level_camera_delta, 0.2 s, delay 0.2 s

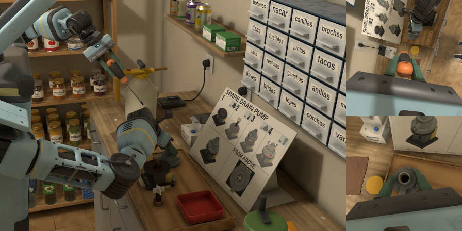R 9 789 1420, 45 77 46, 71 0 -70, 56. L -188 531 1530, 62 77 -13, -77 56 -32, 32. Base. Camera 877, 1 42 91, 100 -3 0

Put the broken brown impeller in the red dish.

R490483489500500500500 L500500500500500500468 B500500500
